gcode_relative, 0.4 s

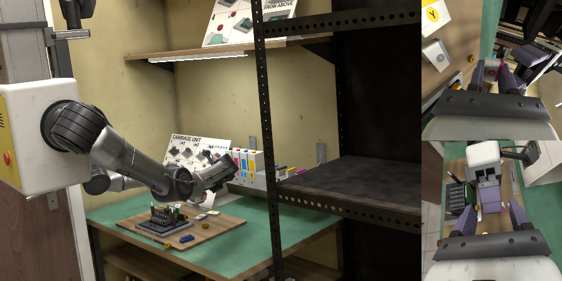R 612 123 148, -6 81 -58, 100 8 0, 64. L 610 148 110, 7 -94 -35, 3 -35 94, 29. Base. Camera -376 -1344 678, 57 80 -20, 80 -59 -10

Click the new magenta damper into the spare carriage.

T1 G91 G1 X-0.8 Y12.2 Z-12.0 A0.5 B0.0 C0.0 S42.0
T2 G91 G1 X0.0 Y0.0 Z0.0 A0.0 B0.0 C0.0 S23.6
